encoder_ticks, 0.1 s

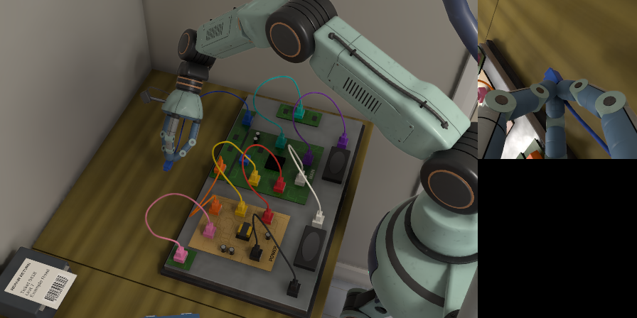R joints 23 62 65 46 76 44, 577 -71 887, 1 73 -69, -1 -69 -73, 0, tips 0 -9 147, 7 4 147, -6 1 147. Torso joints 306. Base. Camera 151 713 1907, 21 -61 -76, -95 -32 0
2311,2755,2790,2574,2913,2547,0,0,-9,147,7,4,147,-6,1,147,306,0,0,2048

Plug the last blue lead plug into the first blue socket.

2302,2688,2848,2484,2892,2730,0,0,-1,144,-2,-1,142,4,-2,142,306,0,0,2048
